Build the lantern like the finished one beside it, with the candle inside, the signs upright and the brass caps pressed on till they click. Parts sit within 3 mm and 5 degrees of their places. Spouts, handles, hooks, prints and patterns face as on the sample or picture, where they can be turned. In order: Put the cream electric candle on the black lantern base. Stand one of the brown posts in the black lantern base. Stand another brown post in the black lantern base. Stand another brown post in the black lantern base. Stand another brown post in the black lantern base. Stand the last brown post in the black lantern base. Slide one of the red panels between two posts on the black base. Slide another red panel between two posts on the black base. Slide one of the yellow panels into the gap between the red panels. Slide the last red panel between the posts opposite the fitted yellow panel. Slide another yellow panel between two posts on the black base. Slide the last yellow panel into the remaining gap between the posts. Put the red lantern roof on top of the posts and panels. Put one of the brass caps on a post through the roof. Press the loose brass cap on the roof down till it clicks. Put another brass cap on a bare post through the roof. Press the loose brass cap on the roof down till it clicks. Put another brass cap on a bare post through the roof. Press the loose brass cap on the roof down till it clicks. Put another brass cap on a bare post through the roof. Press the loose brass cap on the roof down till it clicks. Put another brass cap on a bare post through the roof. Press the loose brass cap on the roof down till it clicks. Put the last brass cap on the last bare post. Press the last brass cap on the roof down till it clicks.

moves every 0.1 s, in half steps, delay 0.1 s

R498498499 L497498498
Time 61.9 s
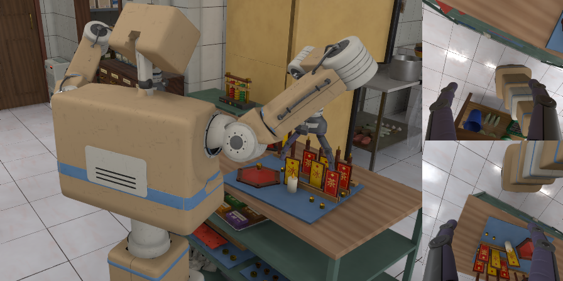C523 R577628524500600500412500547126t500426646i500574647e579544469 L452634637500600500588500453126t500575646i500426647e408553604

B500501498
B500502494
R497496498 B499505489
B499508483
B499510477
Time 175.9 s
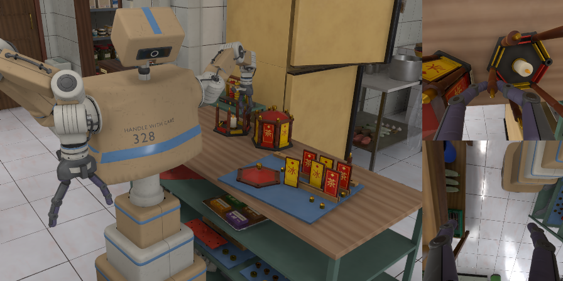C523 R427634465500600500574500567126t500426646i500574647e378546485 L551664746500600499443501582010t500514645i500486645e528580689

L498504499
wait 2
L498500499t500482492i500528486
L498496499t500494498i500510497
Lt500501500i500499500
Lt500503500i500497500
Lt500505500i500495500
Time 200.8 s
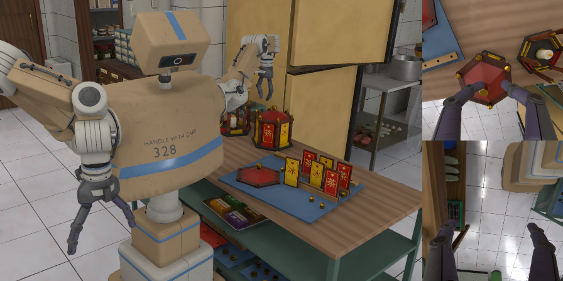C523 R446634440500600500574500567126t500426646i500574647e396546460 L570636718500600499452501588029t500524646i500477647e548567659

hold
L506498484500504500500
L512502467500510500500
L523504443500516500500
L536506421500524500500
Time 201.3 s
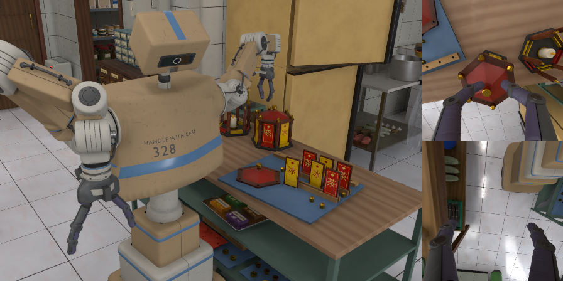C523 R446634440500600500574500567126t500426646i500574647e396546460 L572637715500600499455501589029t500524646i500477647e547564657

L542508408500528500500
L542508405500528500500
L543508403498528499500
L543508403498528499500
L542510405498528499500
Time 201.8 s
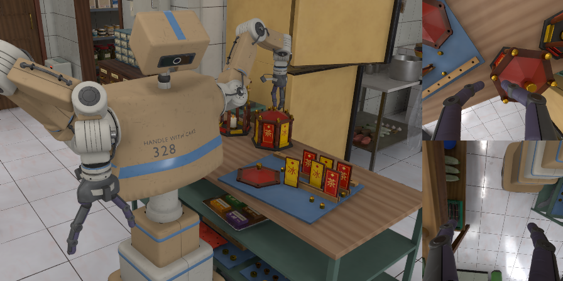C523 R446634440500600500574500567126t500426646i500574647e396546460 L583639692499600500478500598029t500524646i500477647e544552650

R497498501 L542510405498528499500
L543510406498528499500
L544510405498528499500
L543508403498528499500
L542508405498528499500
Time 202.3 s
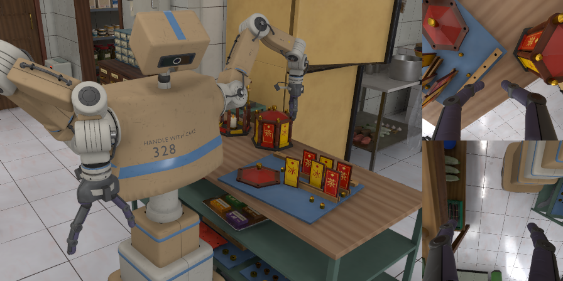C523 R446634440500600500574500567126t500426646i500574647e396546460 L596643666500600500504500600029t500524646i500477647e547548645

L543508406498528499500
L543510406498528499500
L542510405498528499500e544512481
L542510405498530499500
L544508405498530499500
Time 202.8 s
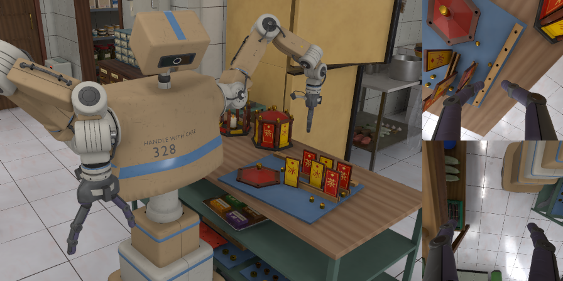C523 R446634440500600500574500567126t500426646i500574647e396546460 L608646640499600500530500595029t500524646i500477647e556549639

L544508405500528500500
L543508406498528499500
L543510403498528499500
L540510407498528499500
L541508410498528499500
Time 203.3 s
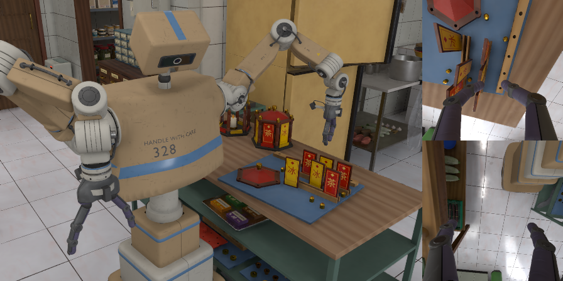C523 R446634440500600500574500567126t500426646i500574647e396546460 L621649614499600501555500583029t500524646i500477647e571552626

L539512416499526497500
L532520427498522499500
L520524456498514499500
L508524481
L501514496
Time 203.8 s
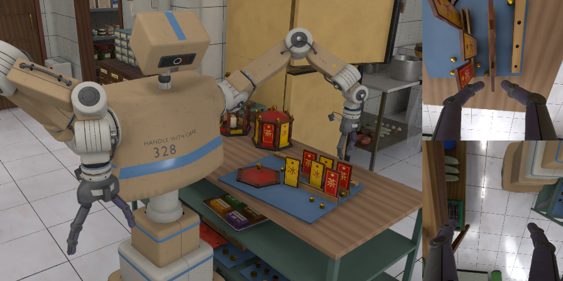C523 R446635440500600500574500567126t500426646i500574647e396546460 L630655594499600501571500570029t500524646i500477647e581557611

hold
hold
hold
hold
hold
hold
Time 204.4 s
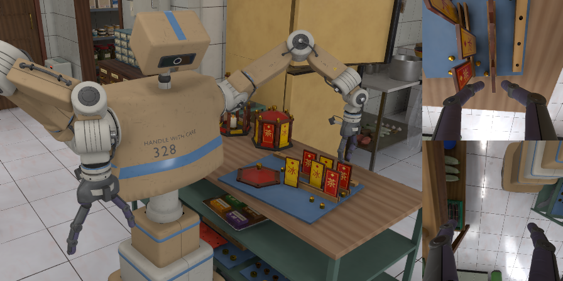C523 R446634440500600500574500567126t500426646i500574647e396546460 L631657593500600500572500570029t500524646i500477647e582558611

L499506502
L501516503
L501526503
L499530502
L497526501
L497520501
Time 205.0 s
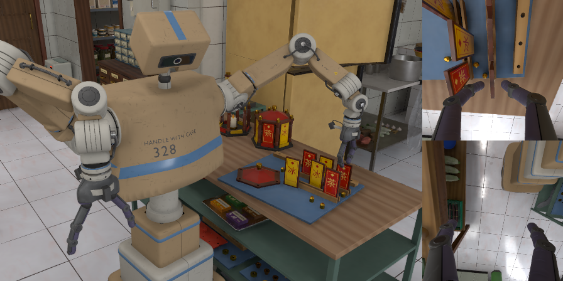C523 R446634440500600500574500567126t500426646i500574647e396546460 L631662594500600500571500570029t500524646i500477647e584562611

hold
hold
L497496501
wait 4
Lt500496500i500505500
hold
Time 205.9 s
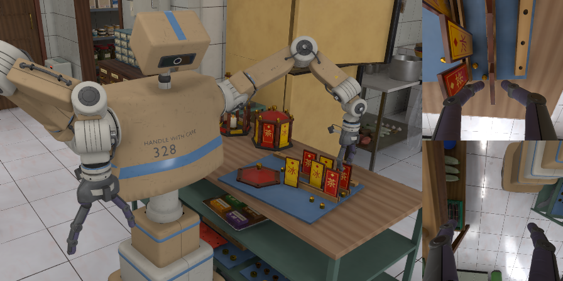C523 R446634440500600500574500567126t500426646i500574647e396546460 L631666594500600500572500570029t500524646i500477647e585563611

Lt500496500i500505500
Lt500496500i500505500
Lt500496500i500505500
Lt500496500i500505500
Lt500496500i500505500
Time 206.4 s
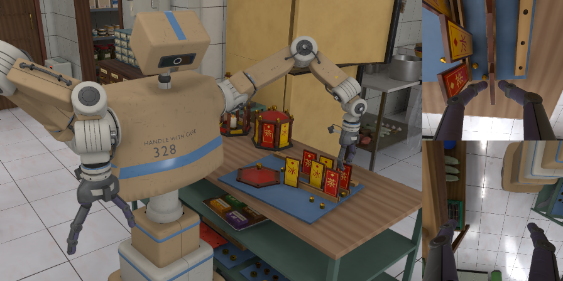C523 R446634440500600500574500567126t500426646i500574647e396546460 L631666594500600500571500570017t500518646i500484647e585563611

Lt500496500i500505500
Lt500496500i500505500
Lt500496500i500505500
Lt500496500i500505500
Lt500497499i500506498
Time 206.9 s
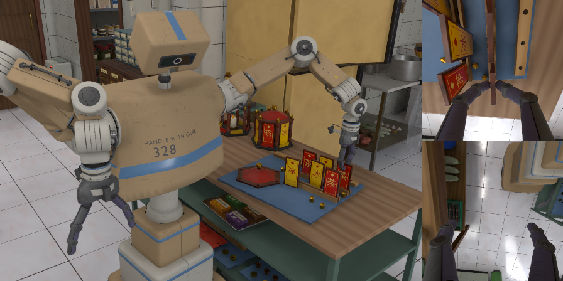C523 R446634440500600500574500567126t500426646i500574647e396546460 L631665594500600500572500570005t500512646i500490647e585563611

Lt500492496i500514493
Lt500487493i500521488
L497490501t500486493i500521488
L497476501t500485493i500522489
L497452501i500521489
L497424501
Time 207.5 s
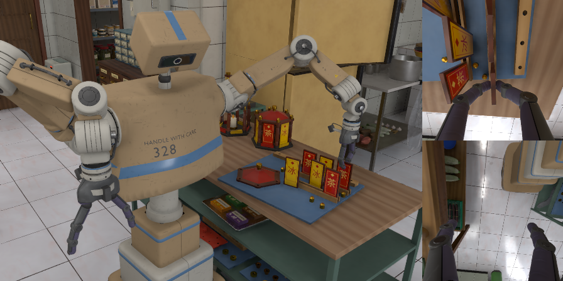C523 R446634440500600500574500567126t500426646i500574647e396546460 L631664594500600500571500570002t500511645i500492646e585562611

L497404501
L497394501e471462497
L497398501e479474498
L497400501e484480492
L497414501e491486484
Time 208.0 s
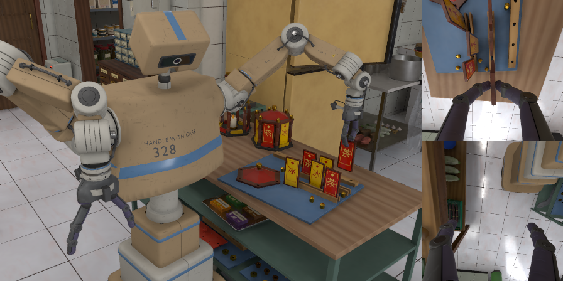C523 R446634440500600500574500567126t500426646i500574647e396546460 L631640594500600500571500570002t500511645i500492646e577552612

L498442499e498494482
L498468499e501498484
L497486501
hold
hold
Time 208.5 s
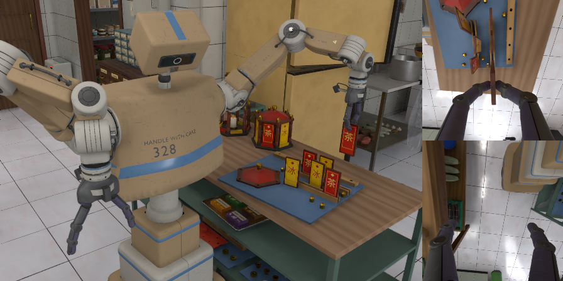C523 R446634440500600500574500567126t500426646i500574647e396546460 L631626593500600500572500570002t500511645i500492646e576550610

hold
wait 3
B493500500
B481501500
B468502500
B457503500
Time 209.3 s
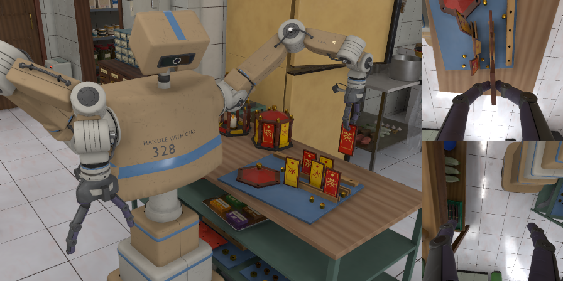C523 R444635442500600500574500567126t500426646i500574647e393546463 L630627595499600501572500570002t500511645i500492646e573550612

B448504500
B441504501
B438504501
B437504500
B441504500
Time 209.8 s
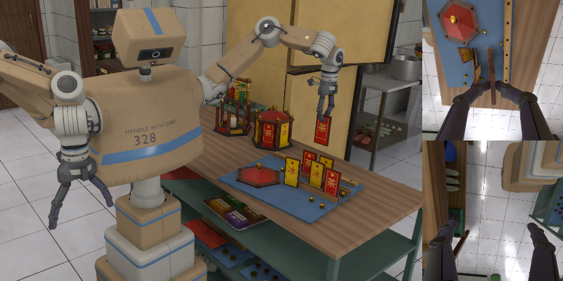C523 R426634465500600500574500567126t500426646i500574647e376546485 L611626619500600500571500570002t500511645i500492646e555550635

B446504501
B454503501
B466502500
B477502500
hold
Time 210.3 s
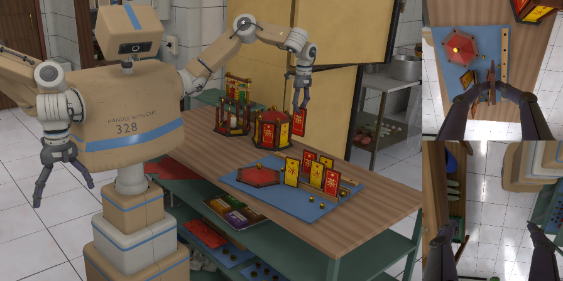C523 R409634487500600500574500567126t500426646i500574647e360546506 L594626641500600500571500570002t500511645i500492646e539550655

hold
hold
hold
hold
hold
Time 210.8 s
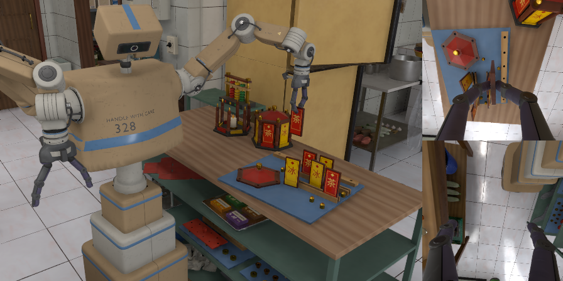C523 R409635488500600500574500567126t500426646i500574647e358546508 L593627642500600500571500570002t500511645i500492646e538550658

hold
hold
L493496514500504500500
L487494534500510500500
L479490563500518500500
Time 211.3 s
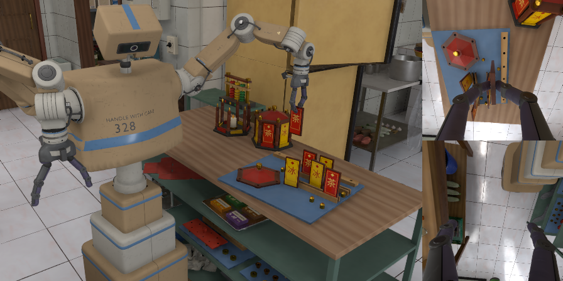C523 R408635488500600500574500567126t500426646i500574647e358546508 L593626643500600500572500569002t500511645i500492646e537550659

L473488588500524500500
L468488599500528500500
L467488600500530500500
L468488602503530499500
L467488603503530499500
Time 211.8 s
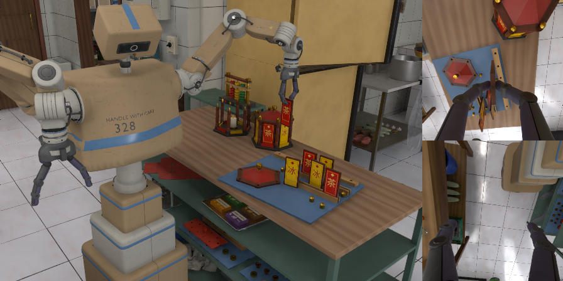C523 R408634488500600500574500567126t500426646i500574647e358546508 L586624665500600499586500552002t500511645i500492646e529547672

L467486600502530501500e474500536
L467486603502530501500e477502531
L467488603503530499500e479498520
L467486603503530499500
L468486602502530501500
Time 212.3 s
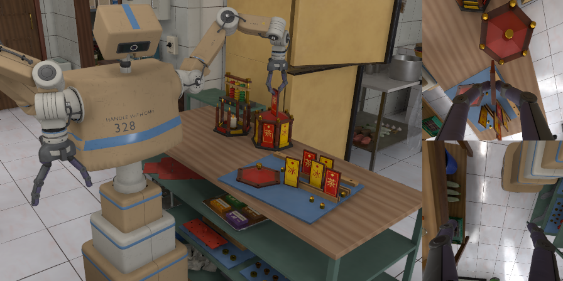C523 R408634488500600500574500567126t500426646i500574647e358546508 L578622693500600500597500526002t500511645i500492646e521546682

L468486602500530500500
L468488602501528498500
L468488602503530499500
L467488600503530499500
L468488599503528499500
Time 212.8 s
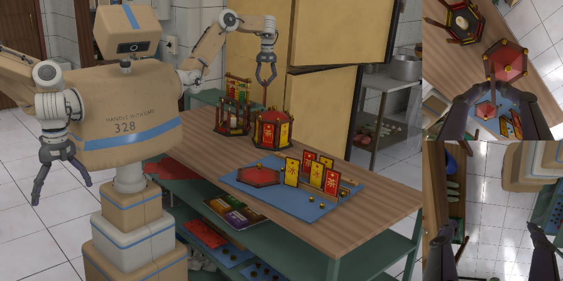C523 R408634488500600500574500567126t500426646i500574647e358546508 L569619721500600499600500498002t500511645i500492646e521548685

L469494597503528499500
L471502591502526501500
L476518575500522500500
L480538559501518498500
L486558539503512499500
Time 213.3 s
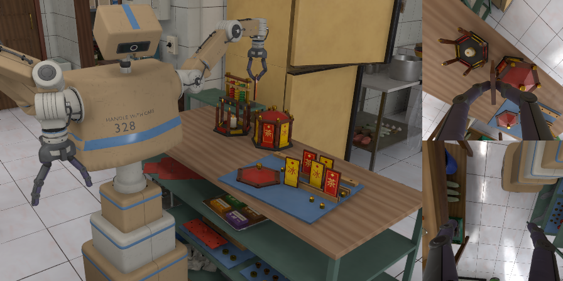C523 R408634488500600500574500567126t500426646i500574647e358546508 L562620745500600499596500474002t500511645i500492646e524559693

L489574527503506499500
L494586513
L498596503
L497600501
L497594501
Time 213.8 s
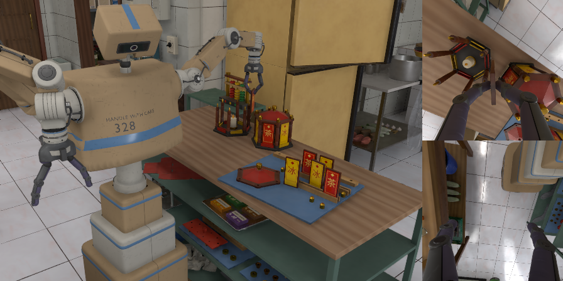C523 R408634488500600500574500567126t500426646i500574647e358546508 L560642752500600500595500468002t500511645i500492646e523567700

L497568501
L498544499
L498516499
L497500501
L497496501500502500500
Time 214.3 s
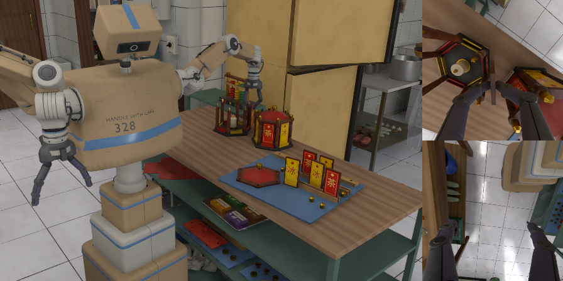C523 R408634488500600500574500567126t500426646i500574647e358546508 L560659751500600500595500468002t500511645i500492646e523574704

hold
hold
hold
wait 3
L492496504
L484498509
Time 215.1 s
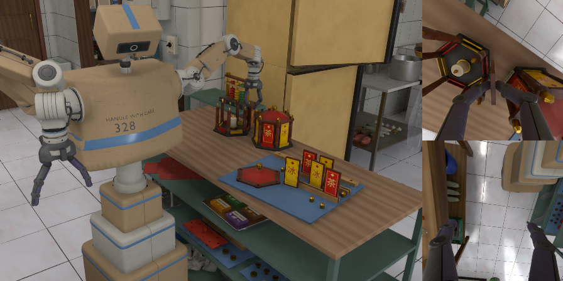C523 R408634488500600500574500567126t500426646i500574647e358546508 L560659752500600500594500467002t500511645i500492646e523575704

L478498514
L472500520
L476498518
L483498511
L492500504
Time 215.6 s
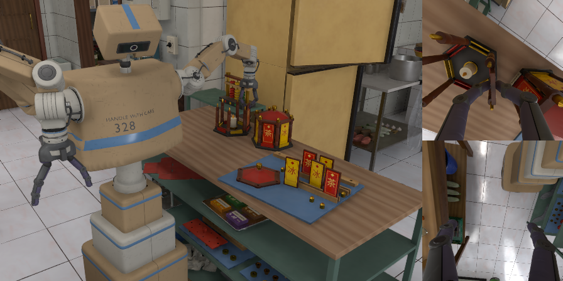C523 R408634488500600500574500567126t500426646i500574647e358546508 L555659756500600500595500467002t500511645i500492646e521575705

L496502502
L497502501
L498504499
L498508499
L497514501
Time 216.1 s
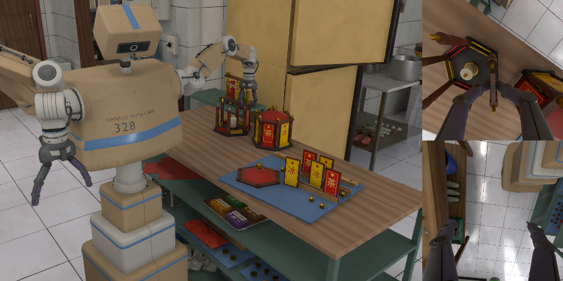C523 R408634488500600500574500567126t500426646i500574647e358546508 L554661756500600500594500467002t500511645i500492646e520576706

L496516499
L496516499
L498508499
hold
hold
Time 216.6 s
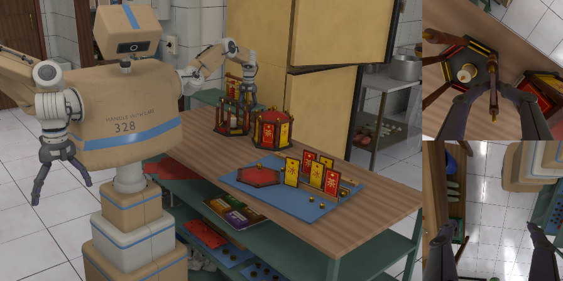C523 R408634488500600500574500567126t500426646i500574647e358546508 L554665756500600500595500467002t500511645i500492646e520578707

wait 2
Lt500492497i500511495
Lt500501500i500501500
Lt500502500i500498500
Lt500504500i500496500
L497498501t500507500i500491500
Lt500508500i500490500
Lt500504500i500493500
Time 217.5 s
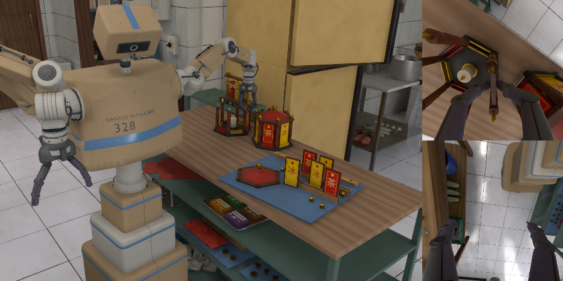C523 R408634488500600500574500567126t500426646i500574647e358546508 L554665756500600500595500467011t500515646i500488647e520578707

Li500497500
hold
hold
hold
hold
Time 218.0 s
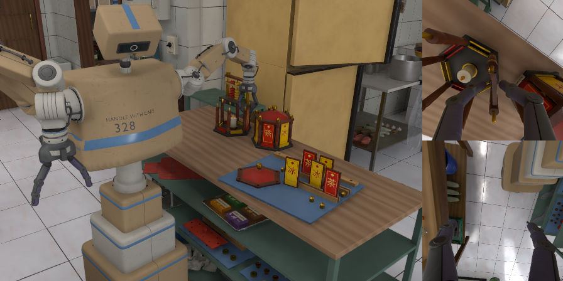C523 R408634488500600500574500567126t500426646i500574647e358546508 L554665756500600500594500467021t500519646i500481647e520578707

L497488501
L497472501
L497446498
L496416499
L497398501
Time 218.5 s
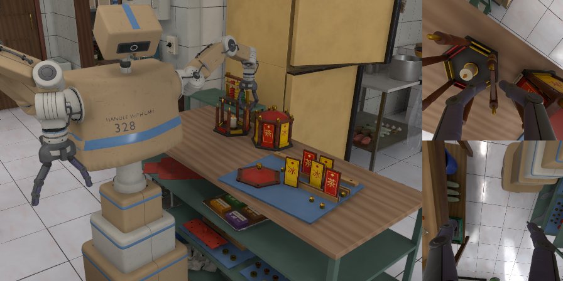C523 R408634488500600500574500567126t500426646i500574647e358546508 L554660756500600500594500467021t500519646i500481647e520575706

L497396501
L498408499
L498434499
L497462501
hold
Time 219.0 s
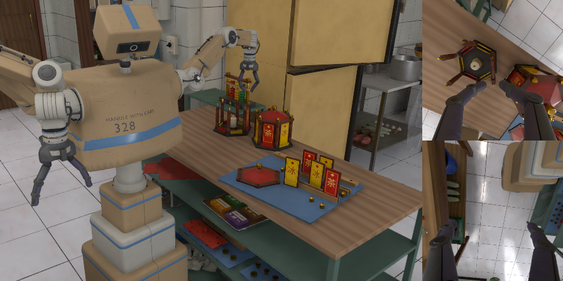C523 R408634488500600500574500567126t500426646i500574647e358546508 L554636756500600501595500467021t500519646i500481647e520565700

hold
hold
L496496499
hold
B501500500
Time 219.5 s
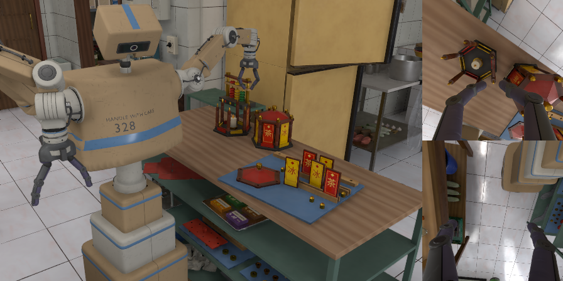C523 R408634488500600500574500567126t500426646i500574647e358546508 L554634756500600500595500467021t500519646i500481647e520565700

B506499500
B515499500
B524498500
L503496495500500500500 B533497500
L502496494 B539497500
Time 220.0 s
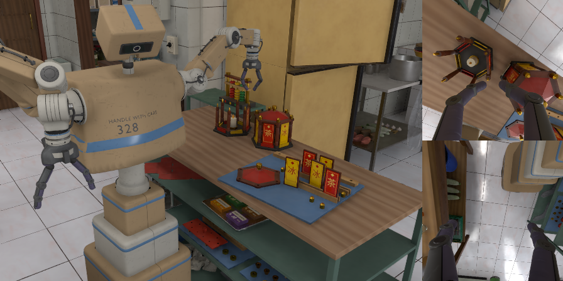C523 R413634483500600500574500567126t500426646i500574647e362546503 L559634750500600500595500467021t500519646i500481647e524565695

B544497500
B548496500
B549496500
B550496500
B546496500
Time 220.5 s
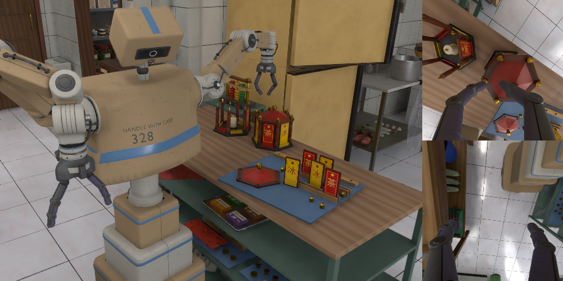C523 R428634462500600500574500567126t500426646i500574647e377546484 L574634730500600500595500467021t500519646i500481647e539565676

B542496501
B536497501
B529498500
B519499500
B510499500
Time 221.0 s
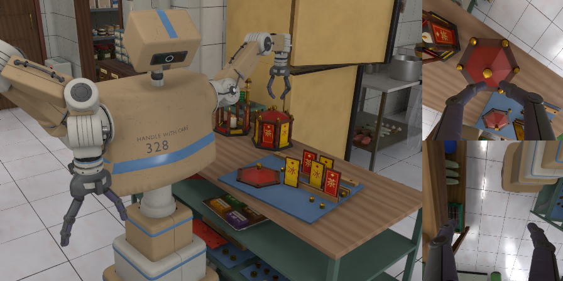C523 R441635447500600500574500567126t500426646i500574647e390546467 L586634714500600500595500467021t500519646i500481647e552565660

hold
hold
hold
hold
hold
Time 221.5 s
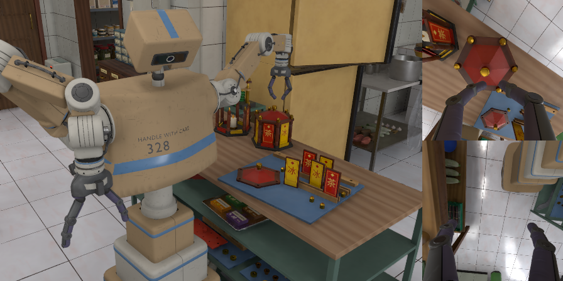C523 R441634446500600500574500567126t500426646i500574647e391546465 L587634714500600500595500467021t500519646i500481647e553565658

hold
hold
L501500484500496500500
L507502461500492500500
L512504431500484500500
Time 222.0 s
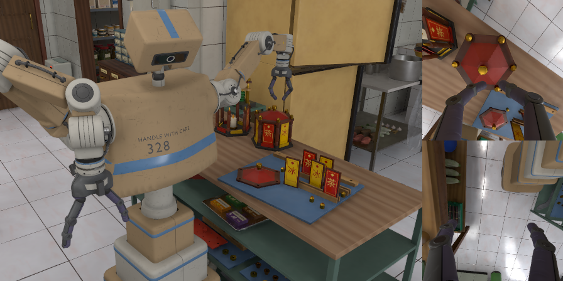C523 R441634446500600500574500567126t500426646i500574647e391546465 L588635711500600500595500469021t500519646i500481647e553564657

L516508407500478500500
L518510394500476500500
L519510388498476499500
L520510391498476499500
L520512391498474499500
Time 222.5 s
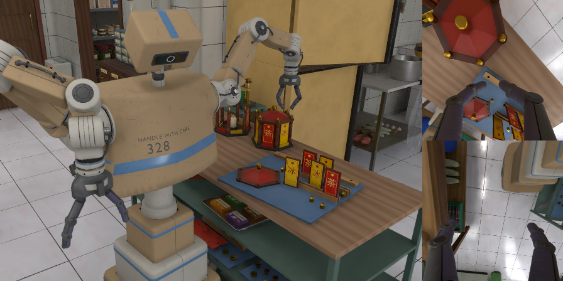C523 R441634446500600500574500567126t500426646i500574647e391546465 L593638685500600501599500489021t500519646i500481647e546552652

L519512392497474501500
L520510391497476501500
L520510391497476501500
L520512391498474499500
L521512393498474499500
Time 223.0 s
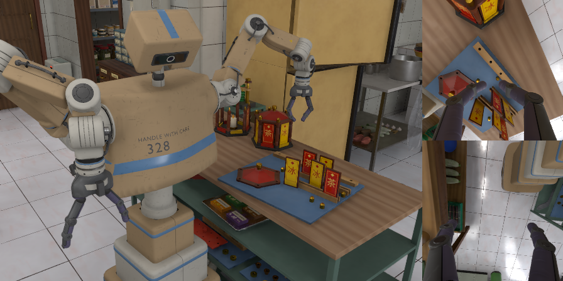C523 R441634446500600500574500567126t500426646i500574647e391546465 L600642655500600500599500513021t500519646i500481647e546550650

L520512391497474501500
L521512389497474501500
L522512392498476499500
L520510391498474499500
L521510389498474499500
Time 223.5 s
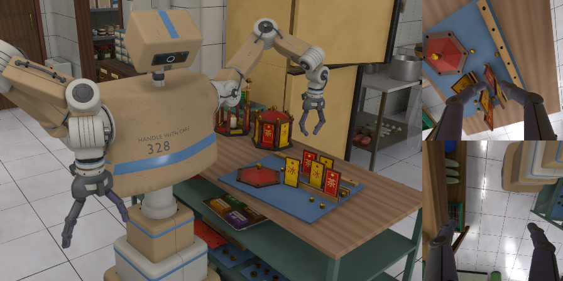C523 R441634446500600500574500567126t500426646i500574647e391546465 L606646626500600501594500535021t500519646i500481647e556553646

L521510389498474499500
L522510392498476499500
L522510392497474501500
L522512392497474501500
L519516400498478499500
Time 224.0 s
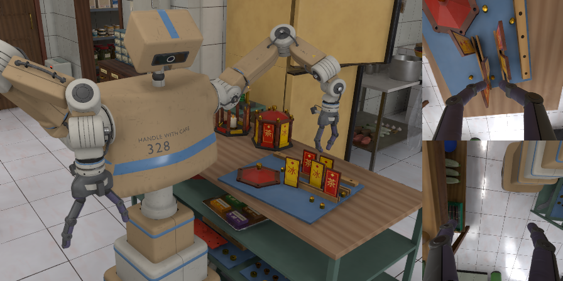C523 R441634445500600500574500567126t500426646i500574647e391546465 L613650596500600501582500557021t500519646i500481647e571557630

L515520409498480499500
L510524442497486498500
L504526476
L501516496
hold
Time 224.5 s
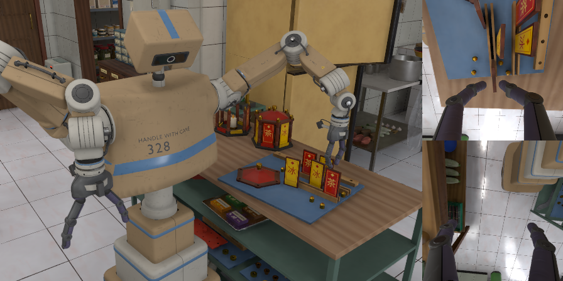C523 R441634445500600500574500567126t500426646i500574647e391546465 L616656579500600500574500567021t500519646i500481647e579560615

hold
L499496502500500500500
hold
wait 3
L499506502500498500500
L501516503500494500500
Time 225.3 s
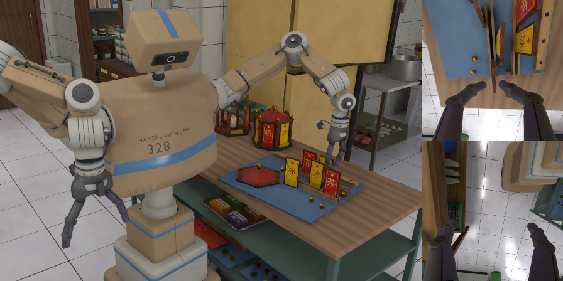C523 R441634445500600500574500567126t500426646i500574647e391546465 L616657579500600500575500567021t500519646i500481647e579561615

L502526501
L502532501500496500500
L499528502
L496520502
L496510502
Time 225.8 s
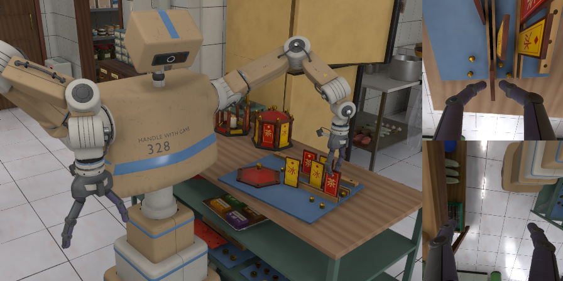C523 R441634445500600500574500567126t500426646i500574647e391546465 L617664580500600500572500569021t500519646i500481647e582565614

hold
hold
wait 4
Lt500496500i500505500
hold
Lt500496500i500505500
